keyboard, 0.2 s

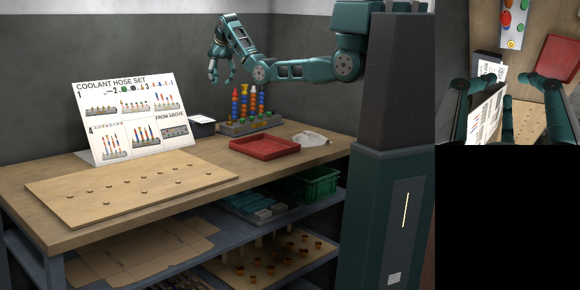R 13 312 1802, -1 100 0, 37 0 -93, 46, tips 0 -31 152, 27 15 153, -27 16 152. Base. Camera 548, 1 31 95, 100 -2 0

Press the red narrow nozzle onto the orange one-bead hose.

> a13 f7 s19 q1
